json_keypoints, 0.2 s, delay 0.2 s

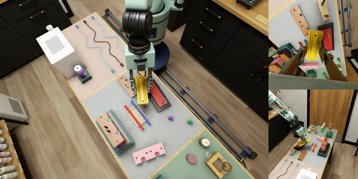R 781 43 140, 34 9 -94, -27 96 -1, 53. Base. Camera 1054 95 815, -36 -12 -93, -19 98 -6
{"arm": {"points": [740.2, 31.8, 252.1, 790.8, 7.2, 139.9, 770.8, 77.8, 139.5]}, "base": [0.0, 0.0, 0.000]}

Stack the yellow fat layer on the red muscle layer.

{"arm": {"points": [745.7, 54.6, 267.1, 798.4, 53.7, 154.7, 761.1, 105.3, 154.8]}}
